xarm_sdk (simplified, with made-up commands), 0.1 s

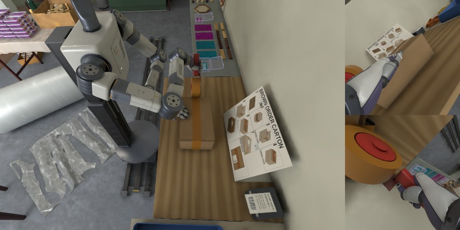R 583 106 1032, 98 8 -17, -18 53 -83, 0, tips 42 74 93, 19 33 79, 6 29 77, -8 25 75, -18 26 77. L 386 -146 859, 38 -19 -90, -81 41 -43, 30, tips 56 -104 74, 27 -143 97, 5 -153 102, -18 -145 98, -40 -122 87. Base. Camera 428 -713 1719, -5 56 -82, 100 2 -5
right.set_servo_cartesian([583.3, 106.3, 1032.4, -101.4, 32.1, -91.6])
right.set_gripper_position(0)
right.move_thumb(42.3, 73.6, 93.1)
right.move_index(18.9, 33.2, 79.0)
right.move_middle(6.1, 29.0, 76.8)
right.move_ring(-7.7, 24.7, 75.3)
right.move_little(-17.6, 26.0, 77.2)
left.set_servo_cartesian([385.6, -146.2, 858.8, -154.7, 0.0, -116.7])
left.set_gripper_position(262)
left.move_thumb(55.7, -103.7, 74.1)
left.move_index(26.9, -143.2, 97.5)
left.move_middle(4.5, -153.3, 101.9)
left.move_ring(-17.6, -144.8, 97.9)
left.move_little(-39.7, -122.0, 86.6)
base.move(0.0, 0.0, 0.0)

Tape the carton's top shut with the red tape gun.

right.set_servo_cartesian([585.0, 83.4, 1041.1, -101.9, 34.7, -91.3])
right.move_thumb(46.2, 85.5, 78.2)
right.move_index(19.0, 33.0, 77.1)
right.move_middle(6.3, 30.8, 75.3)
right.move_ring(-8.7, 25.6, 74.8)
right.move_little(-14.0, 24.5, 71.4)
left.set_servo_cartesian([384.5, -145.0, 846.8, -158.0, 0.2, -116.7])
left.set_gripper_position(129)
left.move_thumb(55.8, -103.6, 74.1)
left.move_index(25.8, -136.7, 103.5)
left.move_middle(5.8, -144.6, 110.7)
left.move_ring(-17.5, -140.9, 102.7)
left.move_little(-39.7, -122.9, 83.2)
